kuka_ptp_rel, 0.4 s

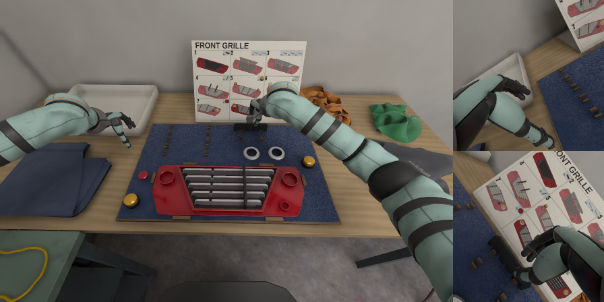R joints 65 34 -44 83 56 -78 62, 659 -98 100, 12 3 -99, 97 22 13, 20, tips 13 23 105, 18 56 105, 3 56 105. L joints 54 75 -47 103 75 -65 79, 580 312 108, 4 -21 -98, -98 -18 0, 74, tips 12 4 105, 18 -82 106, 3 -82 105. Torso joints 205. Base. Head 0 41. Camera 167 1 540, 62 0 -78, 0 -100 0

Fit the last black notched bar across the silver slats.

R: PTP_REL {A1 2.64, A2 -5.55, A3 -0.36, A4 -10.87, A5 -7.03, A6 -1.15, A7 8.48}
L: PTP_REL {A1 0.00, A2 0.03, A3 0.01, A4 0.08, A5 -0.02, A6 -0.04, A7 0.07}
L: GRIP(73.7)
